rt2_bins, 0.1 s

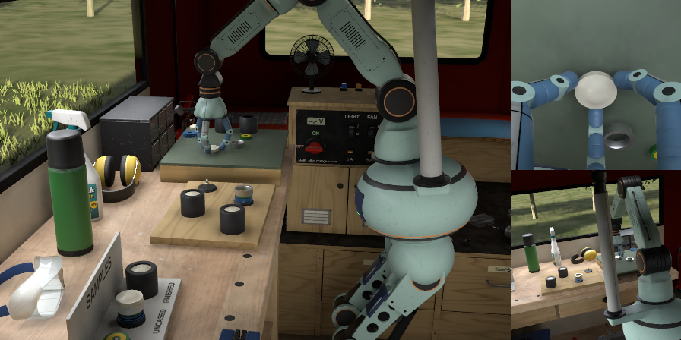R 495 -19 77, 0 0 -100, -16 -99 0, 43, tips 0 -29 146, 26 15 147, -25 14 146. Base. Camera 184 1693 609, 10 -94 -33, -99 -11 0

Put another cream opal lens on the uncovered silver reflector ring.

0 128 128 128 128 128 128 210 128 130 127 126 127 127 130 127 126 128 128 128
